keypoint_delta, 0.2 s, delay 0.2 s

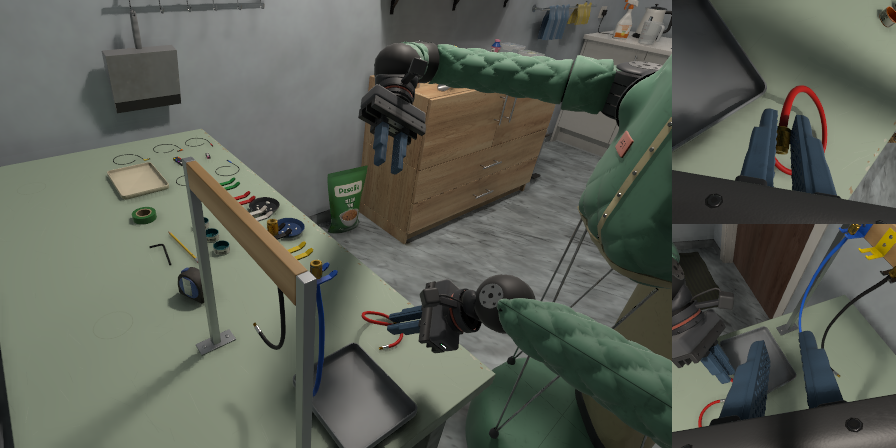R 102 304 645, -11 50 -86, -86 -48 -17, 25. L 140 584 557, -66 64 38, 22 -32 92, 12. Camera 687, 3 55 83, 100 -5 0

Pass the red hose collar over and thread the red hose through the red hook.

R497509494504497500508492495 L493451504484492487502495514
